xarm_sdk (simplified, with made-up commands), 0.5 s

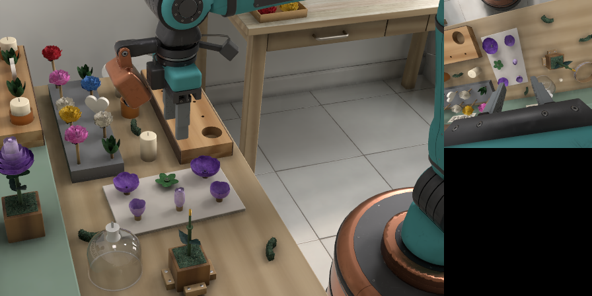R 724 218 214, 0 0 -100, -27 96 0, 52. Camera 765 1138 835, -11 -80 -59, -99 10 5
arm.set_servo_cartesian([723.5, 217.8, 213.7, -179.9, 0.1, -164.3])
arm.set_gripper_position(402)

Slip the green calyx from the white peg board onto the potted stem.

arm.set_servo_cartesian([734.8, 136.6, 121.6, -179.9, 0.0, -164.3])
